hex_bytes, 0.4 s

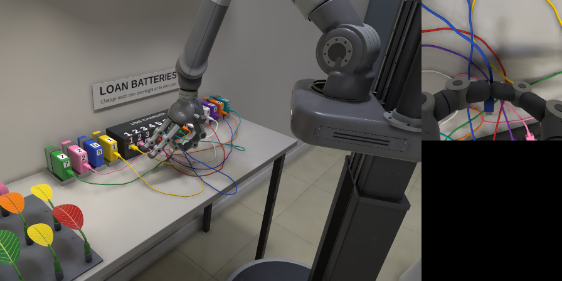R -51 521 941, -4 100 -7, -86 -7 -50, 0, tips 0 -13 158, 30 123 158, 0 7 160, -30 122 159. Base. Camera 608, 4 46 89, 100 -8 0

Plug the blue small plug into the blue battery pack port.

797CA585380783E622FFF800800800800800800800800800800800800800800800
